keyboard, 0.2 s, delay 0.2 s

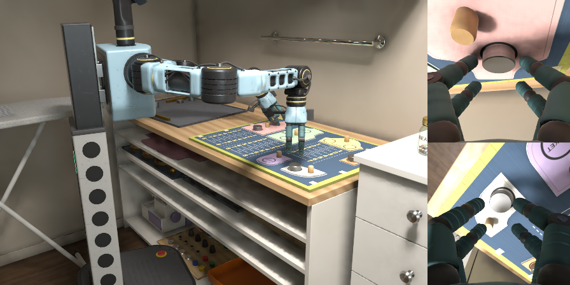R 237 424 1227, -2 100 -10, 18 10 98, 32, tips 19 -24 131, 19 24 131, -19 25 131, -19 -24 131. L 260 467 1760, 50 85 18, -33 0 94, 47, tips 18 31 131, 19 -32 131, -19 -31 131, -19 31 131. Base. Camera 506, -1 31 95, 100 4 0

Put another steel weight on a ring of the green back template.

L> a1 r17 w1 x1
